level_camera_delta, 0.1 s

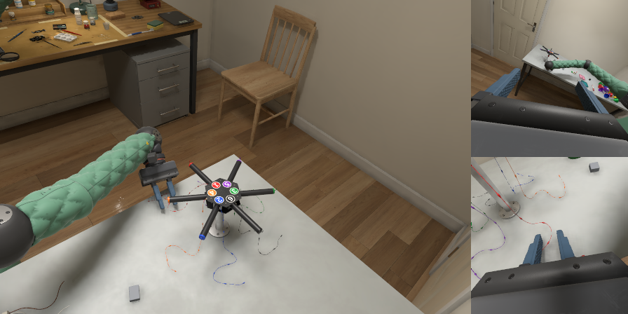R -122 794 645, 40 56 -73, -88 0 -48, 29. L -580 385 1274, 70 19 -69, -66 -21 -72, 110. Camera 1616, 7 67 74, 99 -11 0

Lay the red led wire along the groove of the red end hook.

R500500500500500500471 L500500500500500500500
